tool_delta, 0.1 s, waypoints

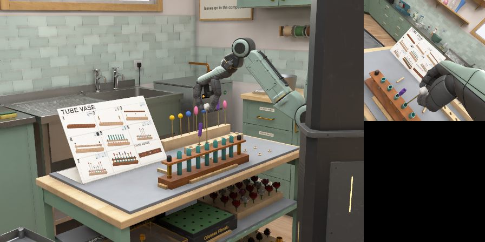R 93 315 1659, -6 100 0, -86 -5 51, 18, tips 19 38 148, 30 76 150, 8 74 150, -13 50 70. Base. Camera 592, 0 22 98, 100 1 0

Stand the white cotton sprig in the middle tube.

R501499499500500500485t501504499i500498500m500499500r500500501 B500500500
